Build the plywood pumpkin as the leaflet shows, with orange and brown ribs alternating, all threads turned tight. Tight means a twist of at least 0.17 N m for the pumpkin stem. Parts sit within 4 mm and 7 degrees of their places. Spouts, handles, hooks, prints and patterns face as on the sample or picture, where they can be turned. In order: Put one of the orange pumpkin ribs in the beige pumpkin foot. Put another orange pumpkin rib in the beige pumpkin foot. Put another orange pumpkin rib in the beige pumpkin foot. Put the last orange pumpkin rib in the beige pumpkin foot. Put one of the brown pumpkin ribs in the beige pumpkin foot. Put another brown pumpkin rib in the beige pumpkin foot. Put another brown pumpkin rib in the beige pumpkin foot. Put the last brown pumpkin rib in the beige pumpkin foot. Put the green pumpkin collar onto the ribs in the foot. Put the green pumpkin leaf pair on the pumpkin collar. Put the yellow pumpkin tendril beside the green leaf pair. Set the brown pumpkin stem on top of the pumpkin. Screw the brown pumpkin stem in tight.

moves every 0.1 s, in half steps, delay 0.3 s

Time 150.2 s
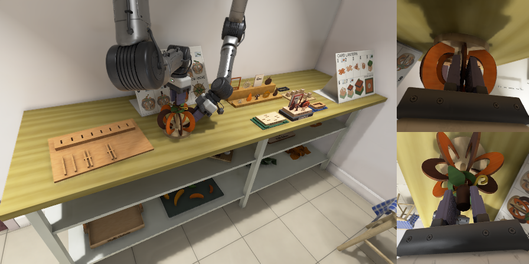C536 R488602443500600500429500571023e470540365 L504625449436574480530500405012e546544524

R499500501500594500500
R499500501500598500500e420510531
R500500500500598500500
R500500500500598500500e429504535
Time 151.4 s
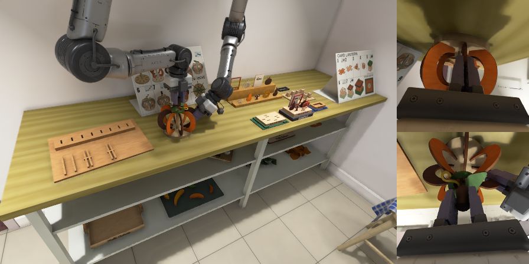C536 R488602443500600500588500548022e432544384 L504625449436574480530500405004e546544524

R500500500499598501500e461490561
R499500499499592501500
R499500499500558500500
hold
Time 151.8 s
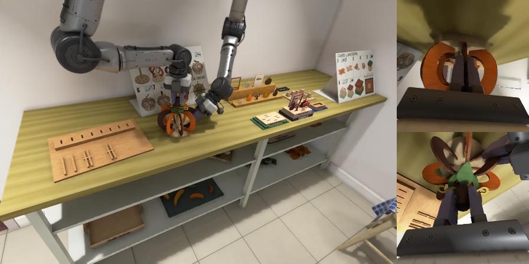C536 R488602443500600500599500486022e422542396 L504624449436574480530500405004e546544524

hold
hold
R500500500500500500500
hold
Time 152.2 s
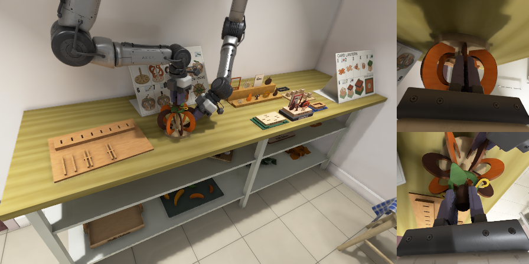C536 R488602443500600500583500445022e417540404 L504624449436574480530500405004e546544524

hold
hold
R500500500500498500513
hold
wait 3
